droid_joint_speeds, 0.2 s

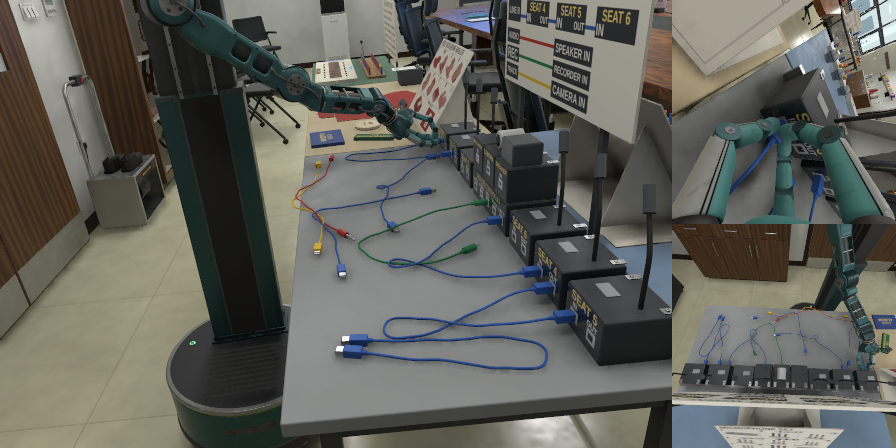R joints -110 43 33 30 -32 48, -137 665 40, 9 88 -48, 88 15 44, 4, tips 0 -14 151, 1 1 145, -13 8 151. Torso joints 648. Base. Camera 1369 216 508, -90 7 -43, 12 99 -10

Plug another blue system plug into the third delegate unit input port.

[0.00, -0.04, 0.08, -0.03, -0.03, 0.04, 1.00, 0.000, -0.094, 0.064, 0.066, 0.040, 0.061, -0.110, 0.065, 0.105, 0.000, 0.000, 0.000, 0.00]
